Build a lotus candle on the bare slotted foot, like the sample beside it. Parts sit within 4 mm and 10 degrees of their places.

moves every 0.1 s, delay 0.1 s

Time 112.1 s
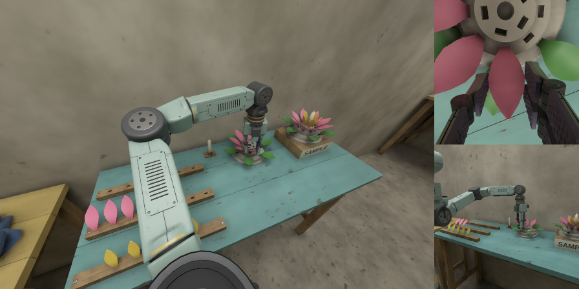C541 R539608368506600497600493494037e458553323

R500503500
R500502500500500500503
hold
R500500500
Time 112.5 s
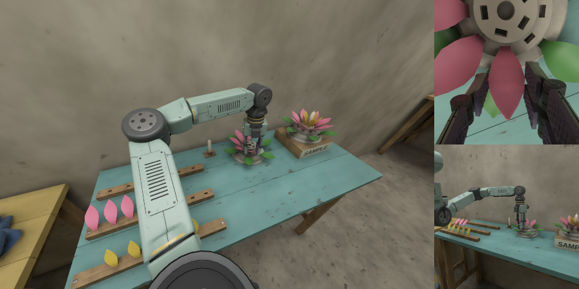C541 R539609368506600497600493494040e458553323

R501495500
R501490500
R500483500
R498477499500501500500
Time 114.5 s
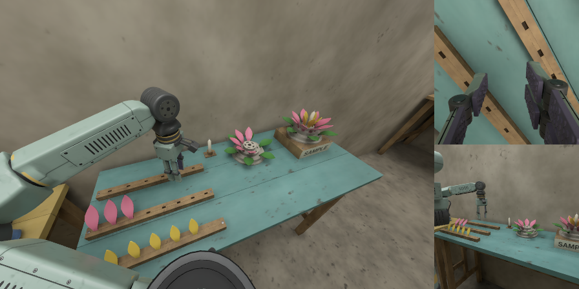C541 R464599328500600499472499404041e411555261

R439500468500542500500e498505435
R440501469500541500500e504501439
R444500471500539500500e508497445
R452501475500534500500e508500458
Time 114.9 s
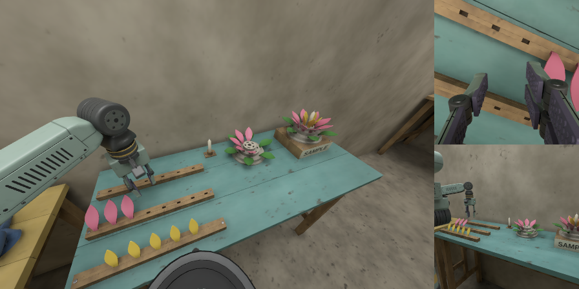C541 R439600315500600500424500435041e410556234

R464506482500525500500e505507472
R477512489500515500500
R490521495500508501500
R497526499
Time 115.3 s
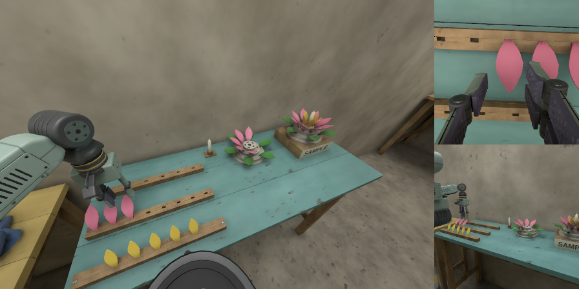C541 R426602308501600500407501462041e413559220

R500527500
R500522500
R500516500
R500510500
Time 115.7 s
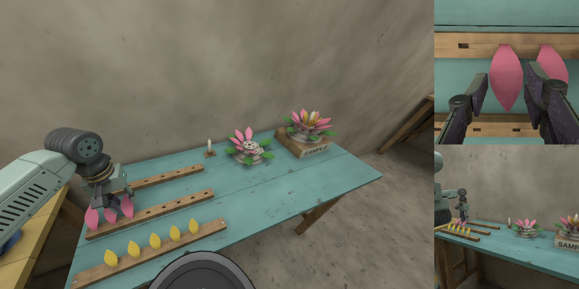C541 R426612308500600500407500464040e412564219

R500504500
R500501500
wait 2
R500500500500500500495
hold
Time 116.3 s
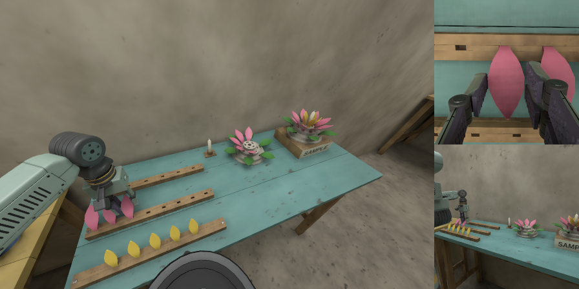C541 R426614308500600500407500464040e411566219

hold
hold
R500497500
R500490500
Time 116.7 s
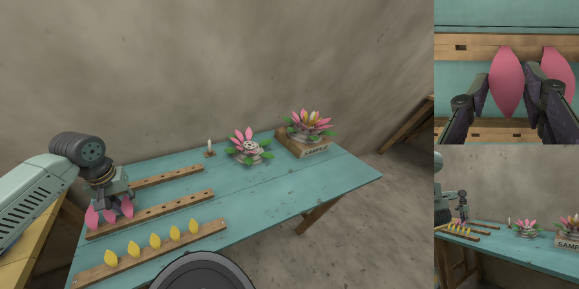C541 R426614308500600500407500464037e411566219

R500479500
R500465500
R503456502500497500500
R509453505499492500500
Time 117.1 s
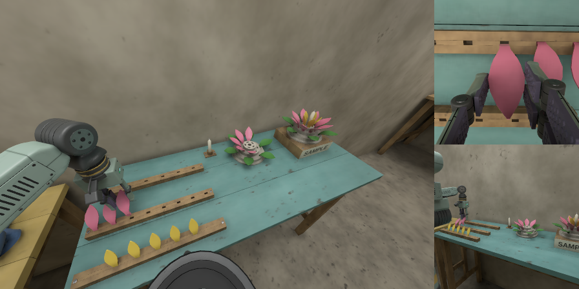C541 R426604308500600500407500464037e412562220

R522459511499483500500e506463517
R536471519500472500500e508459522
R547485524500463500500e505469532
R553494527500458500500e501481542
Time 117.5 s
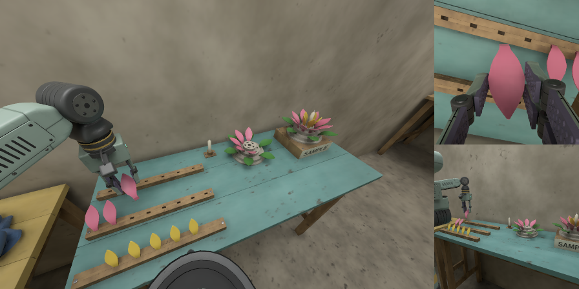C541 R436589313499600500422499438037e414548226

R557499529500455500500e500488550
R560501530500452501500e501493559
R560501530500452500500e504496562
R561500531500451500500e508500567
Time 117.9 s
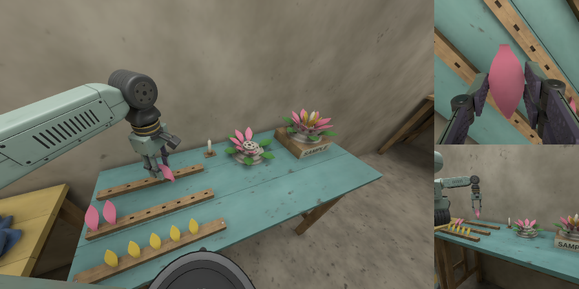C541 R460588325498600498475498403037e415541246

R561500531500450500500e514499568
R562501531500450500500e518504569
R560500530500452500500e523504564
R560501530500452499500e529505562
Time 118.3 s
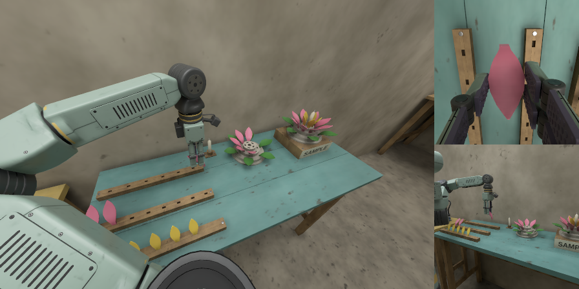C541 R485588338499600497542498409037e420541274

R561501531500451499500e534505559
R560501531500451499500e537508555
R560500531500452499500e541505549
R559501531500452499500e543504544
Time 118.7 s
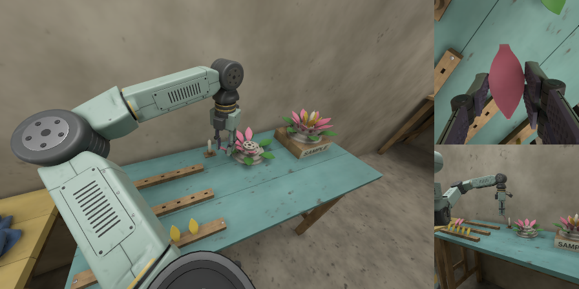C541 R510588350501600496590497457037e434542299

R560500531500452499500e547500539
R561501532500451499500e549504537
R559504531501452499500e550503531
R555509529501455499500e546511528
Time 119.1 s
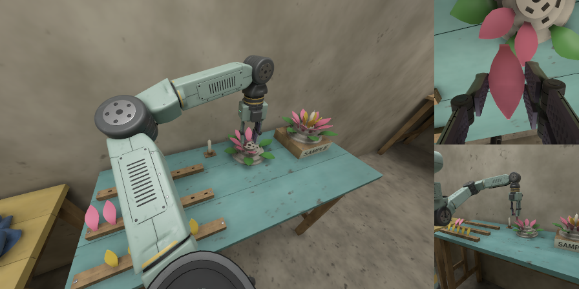C541 R535588363504600497597496523037e454543316

R544516524501463499500e538513522
R529525517501476499500e522514514
R516531511501485499500
R506528505
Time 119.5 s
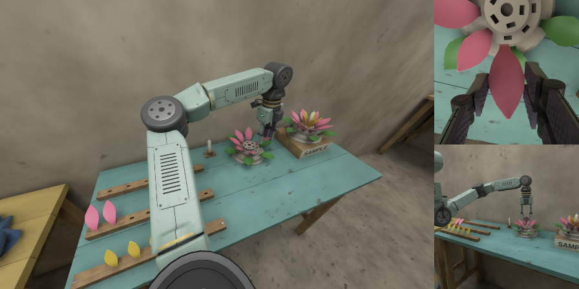C541 R551596371506600500577496563037e470547325

R500521502
R499514500
R499508501
hold
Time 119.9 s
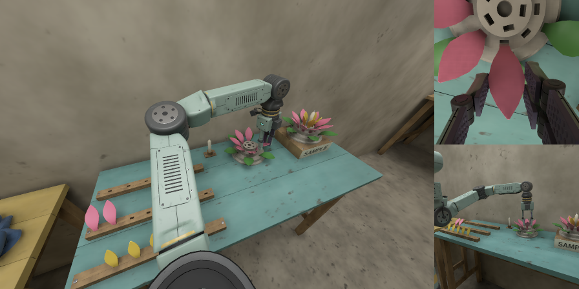C541 R552604372506600500575495566037e470551327

hold
hold
R499501500500499499500
R498503501500499497500
R499505501
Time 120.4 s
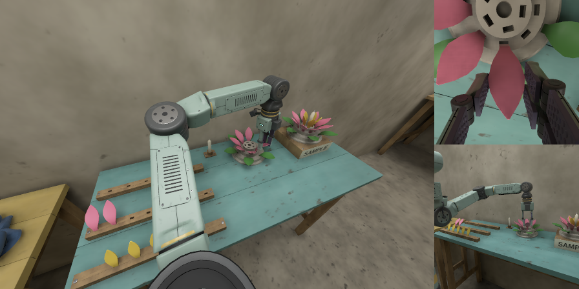C541 R552604372507600501575495566037e470551327

R499506501
R500505500
R500504500
R500503500
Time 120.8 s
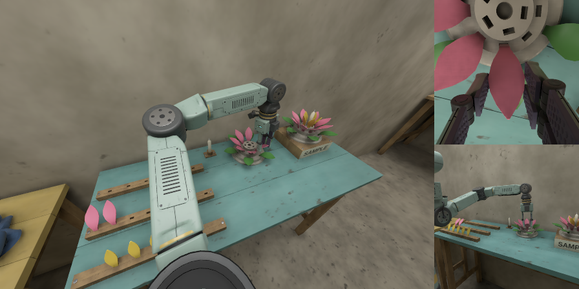C541 R551606372509600501575493566037e468553327

hold
hold
hold
R500502500
R500505500
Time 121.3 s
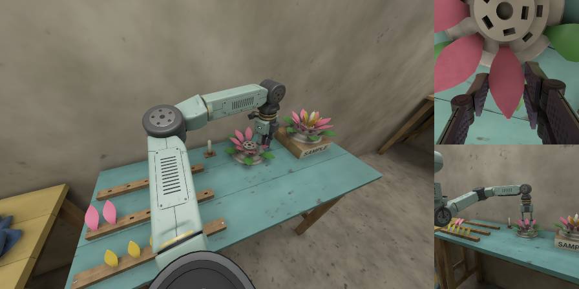C541 R551607372509600501575493566037e468553327

R500506500
R500505500
hold
R500501500500500500503
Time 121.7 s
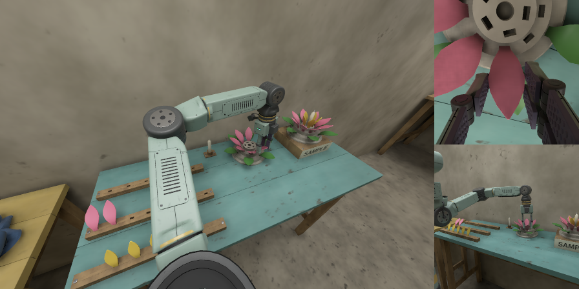C541 R551609372509600501575493566037e468554327

hold
hold
R500496500
R500490500
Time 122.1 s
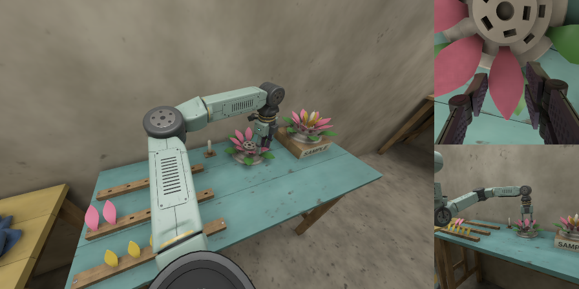C541 R551609372509600500575493566040e468554327

R500482500
R499476499500501500500
R494478497500505500500
R485485493500510500500
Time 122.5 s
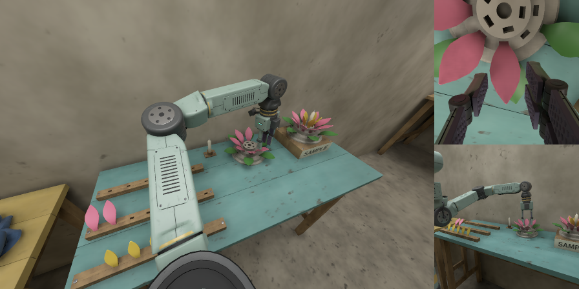C541 R551601372509600501575493565040e468551326

R471494486500520501500
R458498480500529501500
R447500474500538501500
R442500471500542501500e450516476
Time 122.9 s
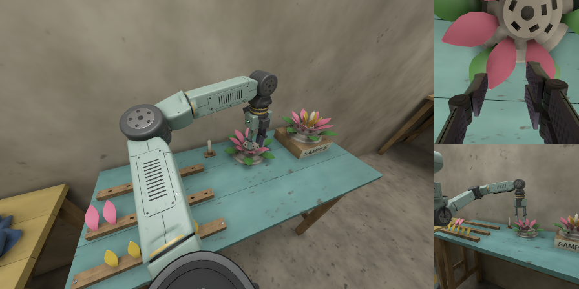C541 R538599366508600498592493539040e459551322

R439500469500545501500
R440500470500544501500e454508466
R439500470500544501500e456502460
R437500469500545502500e456498453
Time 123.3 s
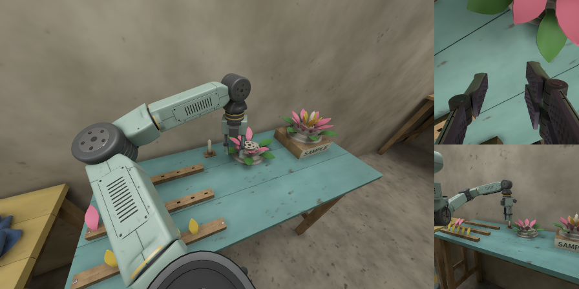C541 R514599353505600496597494477040e439556310

R439500470500544501500e461494449
R439501470501544501500e464494444
R439500470501544501500e468495440
R439500470500545501500e472494436
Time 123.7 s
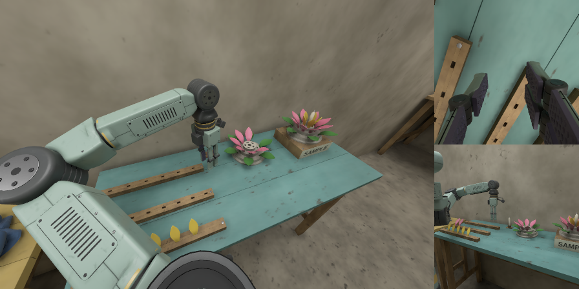C541 R489599341501600496565497425040e422555289

R439500470500544500500e477499436
R439500470500545500500e480502433
R439500470501544500500e487501432
R439501470500544500500e493498431
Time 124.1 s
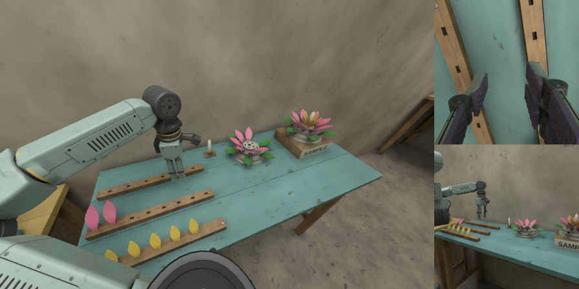C541 R464599328499600498508498400040e412555263

R440501470500544500500e499499435
R440500471500544500500e503500439
R439500470500544499500e507501444
R441500471500543499500e509502451
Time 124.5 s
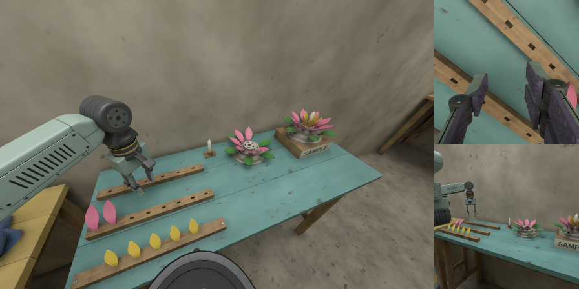C541 R439599316499600500449499414040e410555235

R444500472500541500500e509504459
R452501476500536500500e505511473
R465506483500526500500e504508481
R477513490500517500500e505500487
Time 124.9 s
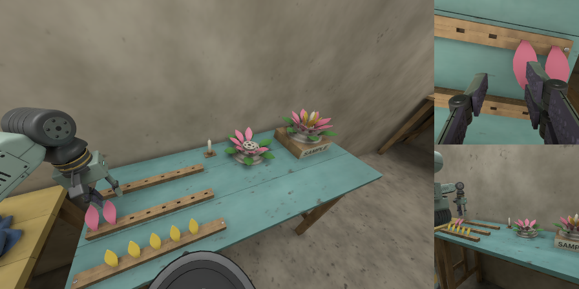C541 R418599305501600500411501454040e414558218

R489521496499508501500e503499491
R496528499
R500528500
R500523500
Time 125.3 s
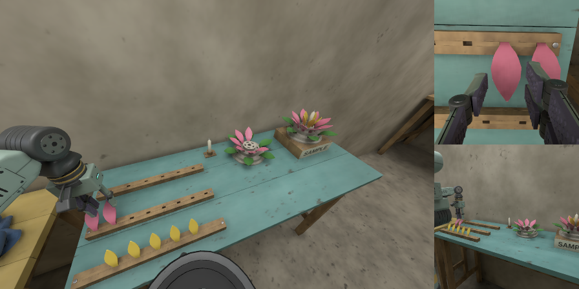C541 R413609303500600499407500463040e414560214

R501516500
R500510500
R500505500
hold
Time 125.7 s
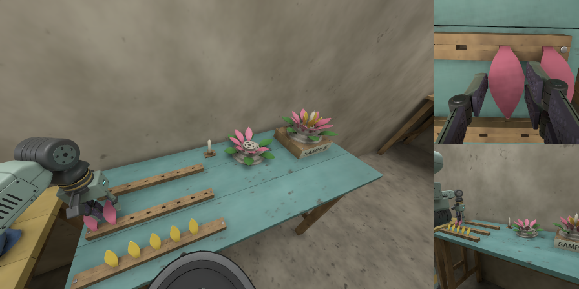C541 R414614303500600499407500463040e414563213

R500500500
hold
R500500500500500500496
R500500500
R500499500
R500493500
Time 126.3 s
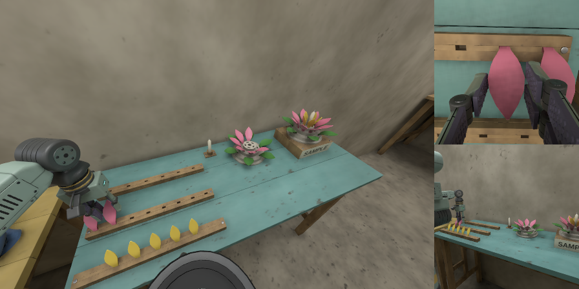C541 R414615303500600500407500463038e414563213

R500485500
R500472500
R501460501
R506454504500495500500
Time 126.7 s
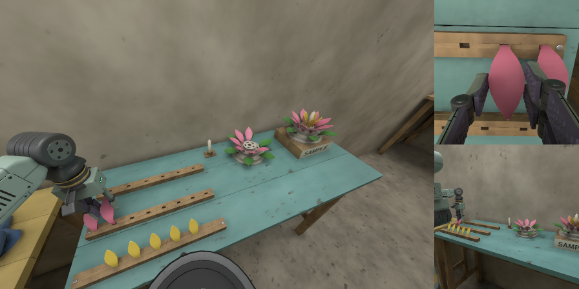C541 R414609303500600500407500463037e414561214

R513454508500488500500
R527466515500477500500e507465515
R539479521500468500500e506467521
R548490527500460501500e500479530
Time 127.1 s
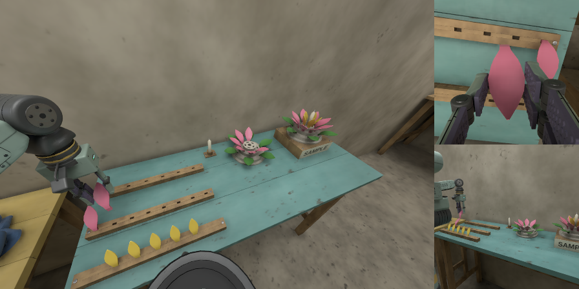C541 R419591306500600500415500448037e416549218

R551497529500457500500e493494539
R554500530500454500500e491501546
R556500531500452500500e493501552
R556501531500452500500e501491552
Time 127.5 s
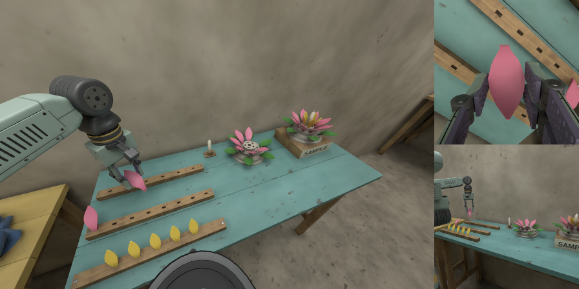C541 R439589318499600499458499409037e415543233

R555501531500452500500e505489553
R555500530500452500500e506495556
R558500532500451499500e508502562
R559500533500450499500e513504564
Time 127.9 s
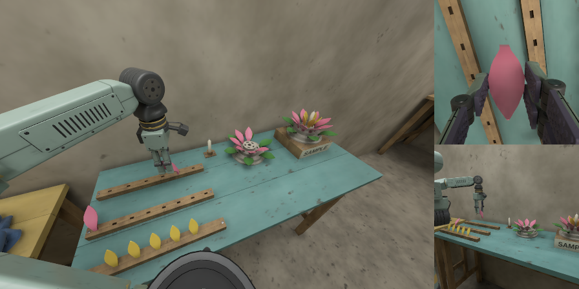C541 R462589330499600498524498403037e416540255

R557501532500450499500e517507562
R559500532500449499500e523506562
R557500532500450499500e527506558
R557500533500450500500e531505554
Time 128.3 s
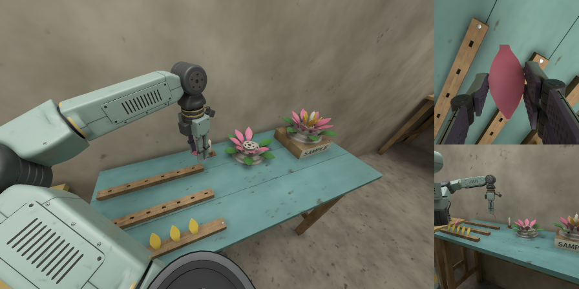C541 R487589344501600497582497442037e423542282

R559501533500449499500e536504552
R558501533500450499500e539504547
R556500533501450499500e541505543
R558500533501449499500e546503540
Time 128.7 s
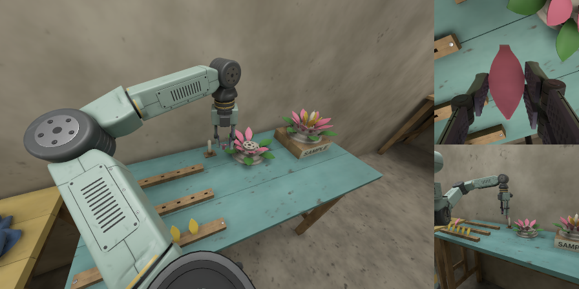C541 R510589357504600498600497508037e438543304

R557500533501450500500e550498534
R558500533501450499500e553501532
R556500533502451499500e554501527
R554504532502452499500e555500522
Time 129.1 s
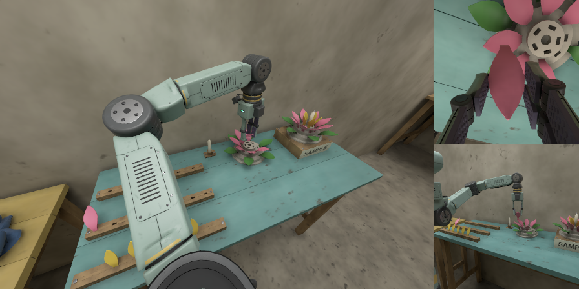C541 R534588370504600501570497571037e459544319

R548509529502457500500
R537518523501466499500
R524526516501477499500
R511529510501488499500
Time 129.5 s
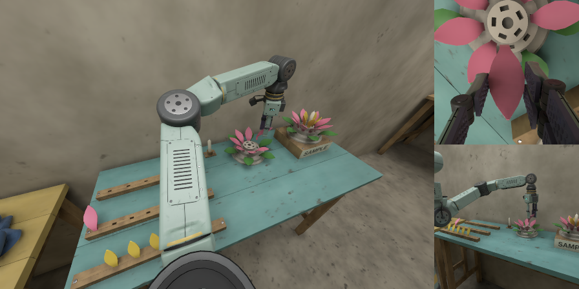C541 R555592382503600504517496598037e480544327

R503526504501495500500
R499519501
R499512501
R499506501
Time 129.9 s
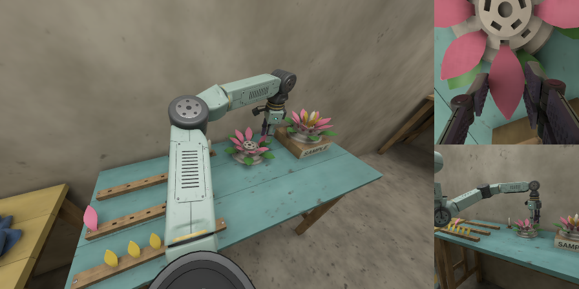C541 R558602384503600504506495600037e483548329

hold
hold
hold
R500501500501500500500
